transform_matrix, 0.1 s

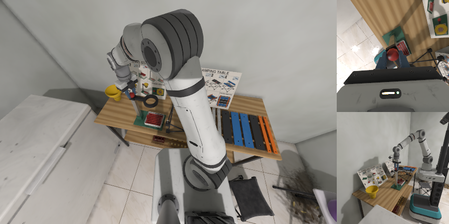R 456 377 285, 0 0 -100, 80 -59 0, 32. Base. Camera -6 151 790, 55 1 -83, 1 -100 0
matrix: 0.594 0.804 -0.003 0.456 0.804 -0.594 0.004 0.377 0.002 -0.005 -1.000 0.285; gripper: 0.032
base: 0.000 0.000 0.000

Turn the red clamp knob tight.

matrix: 0.594 0.804 -0.003 0.456 0.804 -0.594 0.004 0.377 0.001 -0.005 -1.000 0.285; gripper: 0.047
